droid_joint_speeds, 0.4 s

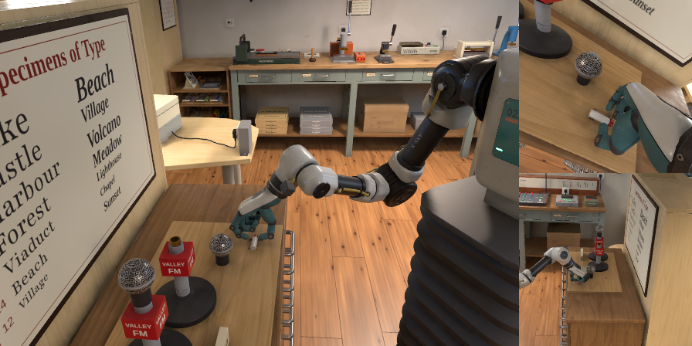R joints -2 25 119 9 -81 44, 433 -341 20, 9 15 -98, 86 -51 0, 14, tips 17 27 106, 17 68 107, 6 44 75, -10 40 66, -21 39 59. Torso joints 433. Base. Camera 717 385 597, -35 -82 -45, -92 40 -3

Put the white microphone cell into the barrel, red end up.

[-0.03, -0.03, -0.05, -0.03, 0.08, -0.02, 0.86, 0.000, 0.000, 0.000, 0.000, 0.000, 0.000, 0.000, 0.000, 0.000, 0.000, 0.000, 0.000, 0.000, 0.000, 0.000, 0.000, 0.000, 0.000, 0.000]
